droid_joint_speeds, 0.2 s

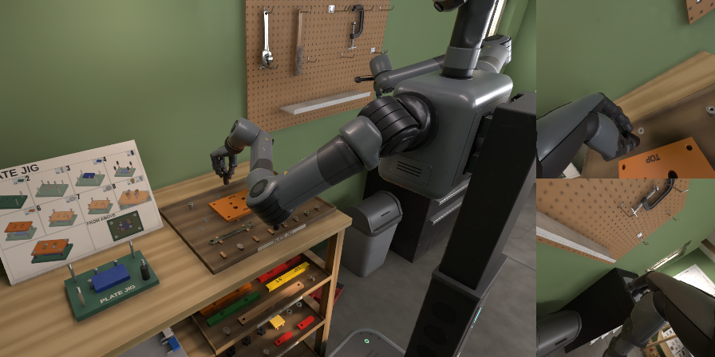R joints 47 105 -59 133 44 -98 105, 474 -470 305, -5 -36 -93, 49 -82 29, 96, tips 17 -13 122, 29 106 123, 6 107 125, -18 107 121. L joints 30 42 -38 97 22 -71 55, 646 224 117, 0 0 -100, -99 -16 0, 11, tips 17 -33 124, 25 -58 124, 6 -61 125, -14 -43 56. Torso joints 789. Base. Camera -226 828 687, 64 -59 -49, -67 -74 1

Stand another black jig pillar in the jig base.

[0.00, 0.00, 0.00, 0.01, 0.00, -0.01, 0.00, 0.00, 0.000, 0.000, 0.000, 0.000, 0.000, 0.000, 0.000, 0.000, 0.000, 0.000, 0.000, 0.000, -0.37, 0.38, 0.36, 0.21, 0.16, 0.12, -0.09, 1.00, 0.000, 0.000, 0.000, 0.000, 0.000, 0.000, 0.000, 0.000, 0.000, 0.000, 0.000, 0.000, 0.001, 0.000, 0.000, 0.00]
